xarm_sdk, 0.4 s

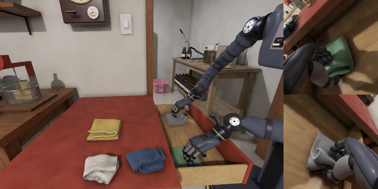R 453 -227 704, 9 0 -100, 100 2 9, 43, tips 15 18 124, 21 75 125, 4 78 125, -13 76 122, -27 78 109. L 491 113 698, 14 1 -99, -99 -2 -14, 51, tips 15 -14 124, 21 -80 126, 5 -80 125, -12 -81 121, -28 -82 109. Base. Camera 720 548 1161, -1 -94 -35, -100 2 -3
right.set_servo_cartesian([453.0, -226.8, 703.5, 175.0, 0.1, 91.4])
right.set_gripper_position(381)
right.move_thumb(14.5, 18.3, 124.5)
right.move_index(21.1, 74.9, 125.1)
right.move_middle(4.5, 77.8, 125.1)
right.move_ring(-12.6, 76.2, 121.6)
right.move_little(-27.5, 78.0, 109.3)
left.set_servo_cartesian([491.2, 112.5, 697.6, -172.1, 0.2, -88.9])
left.set_gripper_position(453)
left.move_thumb(15.0, -13.5, 123.9)
left.move_index(20.9, -79.6, 125.8)
left.move_middle(4.6, -79.8, 125.5)
left.move_ring(-12.5, -80.6, 121.3)
left.move_little(-27.9, -82.4, 109.4)
base.move(0.0, 0.0, 0.0)

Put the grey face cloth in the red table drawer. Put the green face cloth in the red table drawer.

right.set_servo_cartesian([448.7, -226.7, 704.6, 176.0, 0.0, 91.4])
right.set_gripper_position(461)
right.move_thumb(14.5, 13.4, 124.4)
right.move_index(21.1, 81.2, 125.2)
right.move_middle(3.9, 80.4, 125.6)
right.move_ring(-12.6, 80.9, 121.6)
right.move_little(-27.5, 82.9, 109.4)
left.set_servo_cartesian([502.4, 112.5, 698.1, -172.1, 0.2, -88.9])
left.set_gripper_position(459)
left.move_thumb(15.1, -13.5, 123.9)
left.move_index(21.9, -80.4, 125.2)
left.move_middle(3.5, -81.8, 125.4)
left.move_ring(-12.4, -80.8, 121.3)
left.move_little(-27.8, -82.6, 109.4)
